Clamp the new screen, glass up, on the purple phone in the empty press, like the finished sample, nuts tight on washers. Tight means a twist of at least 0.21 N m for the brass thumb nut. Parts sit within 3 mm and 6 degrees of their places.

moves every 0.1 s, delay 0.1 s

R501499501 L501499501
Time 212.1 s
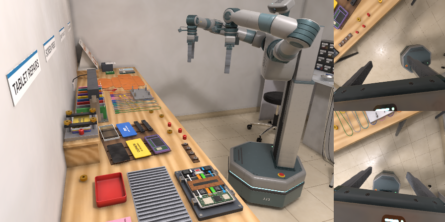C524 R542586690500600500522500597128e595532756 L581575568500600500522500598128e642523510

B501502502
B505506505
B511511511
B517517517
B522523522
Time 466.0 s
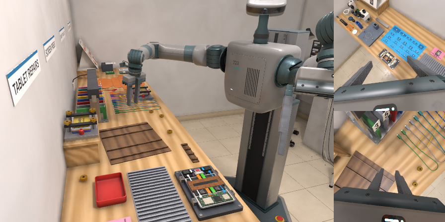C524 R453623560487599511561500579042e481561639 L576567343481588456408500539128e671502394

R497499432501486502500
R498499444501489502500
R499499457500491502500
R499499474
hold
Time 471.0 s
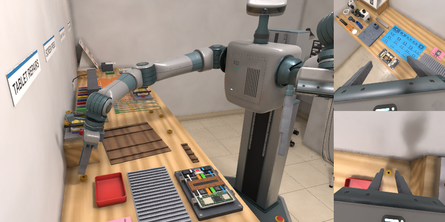C524 R423641435468594490470500595042e476570521 L576567342481588456408500539128e671502394

R502523501
R502521501
R501516502
R501510502
R500505502
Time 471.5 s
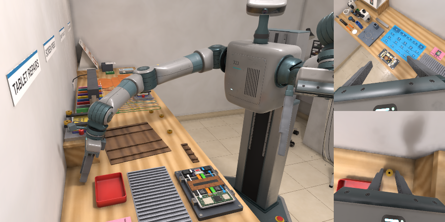C524 R423649435468594490470500595042e477575520 L576567342481588456408500539128e671502394

hold
hold
R501499501500500500478
hold
hold
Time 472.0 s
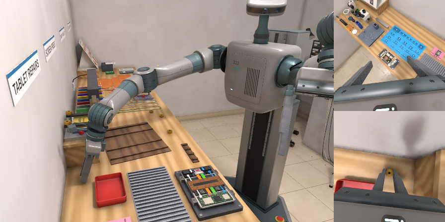C524 R423651435468594490470500595027e477575520 L576567342481588456408500539128e671502394

hold
hold
R501499502500500500490
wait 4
R500499502
hold
hold
R500492502
R500483502
R502468503500501500500
R504454504500502500500
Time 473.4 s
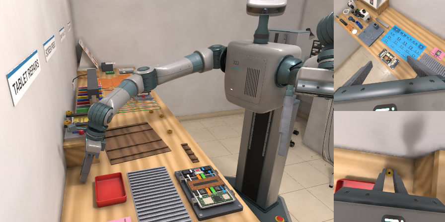C524 R423649435468594490470500595026e477575521 L576567342481588456408500539128e671502394

R511442509500504500500
R520438515500505500500
R533446525500506500500
R544460535500506499500
R551477545500507499500e480492547
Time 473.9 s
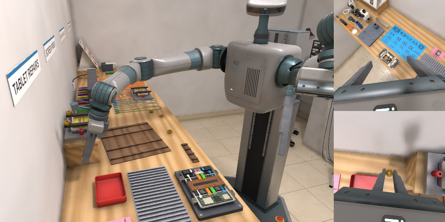C524 R428629439467594491475500597026e472563528 L576567342481588456408500539128e672502394

R551489553500507499500e482500549 Le496499499
R544496562501507499500
R533498568501507499500
R521500574501507499500
R511501577501507499500
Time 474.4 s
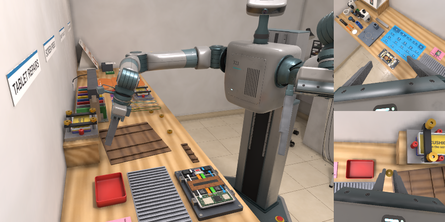C524 R444623456466594494483500598026e464561548 L576567342481588456408500539128e671502394

R504500579501507499500
R501500579500507499500
R500500579500507499500
R500501579500507499500
R499501579501507499500
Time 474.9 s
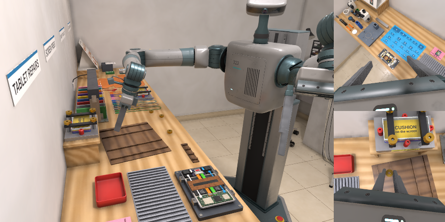C524 R447623486466594497492501600026e460562576 L576567342481588456408500540128e671502394

R499500579501507499500
R499500579501507500500
R500500579501507500500
R500500579501507500500
R500499578500507500500
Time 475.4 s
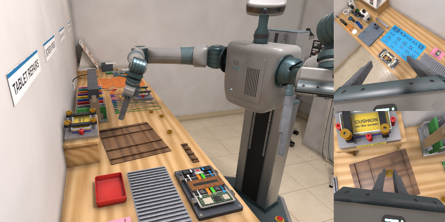C524 R446623519467594500502500600026e464562604 L576567343481588456408500540128e671502394

R500499578500507499500
R500499577500507500500
R499499575500507500500
R500499571501506500500
R500499559501505500500
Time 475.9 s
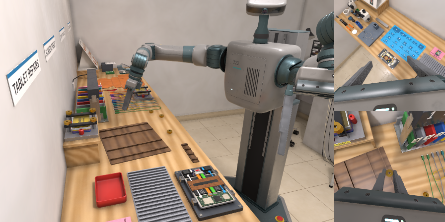C524 R445623550467594503511501599026e476562632 L576567343481588456408500540128e671502394

R500499544
R500499526500502500500
hold
R501499505500501500500
hold
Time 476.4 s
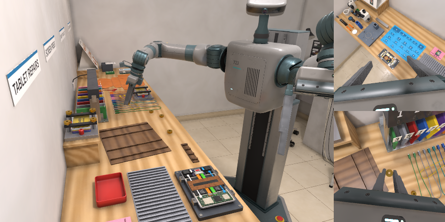C524 R445623566467594505516500599026e486561646 L576567343481588456408500539128e671502394

hold
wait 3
R501499499
hold
hold
hold
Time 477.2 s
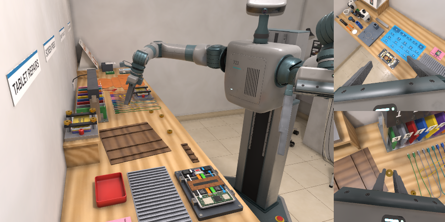C524 R445623567467594505516500599026e486561646 L576567343481588456408500539128e671502394

hold
R501499508
R500499518500501500500
R500499535500503500500
R500499549500505500500
R500499562500506500500
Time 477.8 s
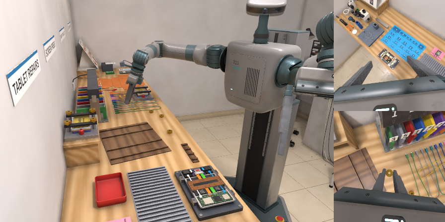C524 R445623569467594506517500599026e489560649 L576567343481588456408500539128e671502394

R500499569500506500500
R500499573500506500500e551495540
R500499574501506500500e552497537
R500499574501507500500e551498533
R500499575501507501500e550499528
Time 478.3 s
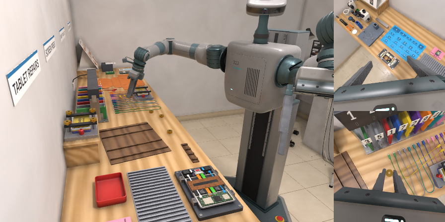C524 R444624597468594508525500597026e508558665 L576567343481588456408500540128e671502394

R500499575500507501500e550498525
R500499575500507500500
R500499574500506500500
R500499574501506500500
R500499574501507501500e538497513
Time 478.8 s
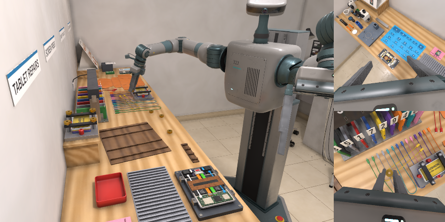C524 R443624623469594511533500594026e527557676 L576567343481588456408500539128e671502394

R500499574501507501500e533498510
R501499571500507501500e529499508
R500501567500506500500e522502506
R500507558501505500500
R500514547501504500500
